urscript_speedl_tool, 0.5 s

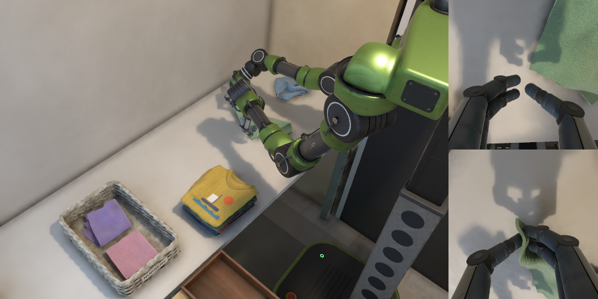R 54 1184 1426, -20 98 -7, 93 21 31, 0, tips 0 -4 141, 12 7 144, -12 7 144. L 122 1157 1237, -1 100 -1, 79 1 61, 6, tips 0 11 143, 12 -12 145, -12 -12 145. Base. Camera 2050, 1 72 70, 100 -1 0

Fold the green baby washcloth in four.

speedl(in_tool([0.000, 0.000, 0.000, 0.00, 0.00, 0.00]), a=5) # right
rq_move(255) # right
set_thumb([0.000, 0.000, 0.000]) # right
set_index([0.000, 0.000, 0.000]) # right
set_middle([0.000, 0.000, 0.000]) # right
speedl(in_tool([0.034, 0.038, 0.060, -0.01, 0.01, 0.36]), a=5) # left
rq_move(253) # left
set_thumb([0.000, -0.010, -0.003]) # left
set_index([0.000, 0.010, -0.002]) # left
set_middle([0.000, 0.011, -0.004]) # left
set_base([0.000, 0.000, 0.000])
